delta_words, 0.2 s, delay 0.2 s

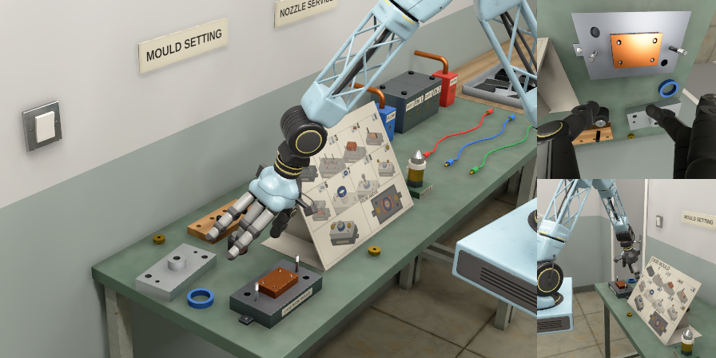R 0 904 1512, -31 95 8, -67 -15 -73, 78, tips 0 -58 176, 30 119 162, 0 43 178, -30 125 157. Base. Camera 1023, 1 45 89, 100 -2 0

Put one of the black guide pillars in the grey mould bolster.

R left 29 down 2 away 36 tipnear 9 cw 31 tipleft 4 close 32t500515500i500505495m500482500r500500500 B500500500
